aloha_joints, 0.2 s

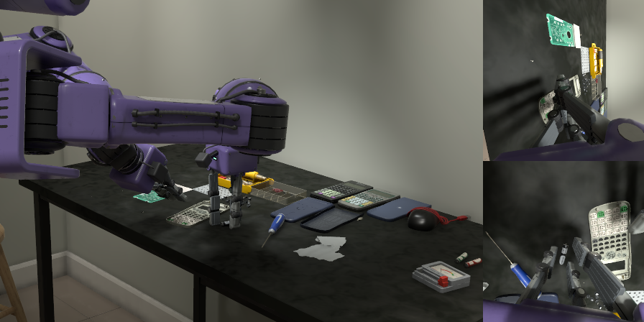R joints 110 47 -75 83 -96 84 -108, 659 -28 21, 0 0 -100, 20 98 0, 26. L joints 116 57 -100 132 -151 96 -146, 585 88 56, 75 18 -64, 62 15 77, 0. Torso joints 306. Camera -440 -1233 616, 66 70 -28, 73 -68 2
[2.016, 0.991, -1.754, 2.304, -2.643, 1.670, -2.547, 0.00, 1.915, 0.821, -1.309, 1.443, -1.669, 1.465, -1.891, 0.21, 0.306]

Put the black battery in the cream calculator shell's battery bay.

[2.017, 0.991, -1.753, 2.305, -2.643, 1.671, -2.546, 0.00, 1.917, 0.823, -1.308, 1.448, -1.668, 1.468, -1.889, 0.13, 0.306]
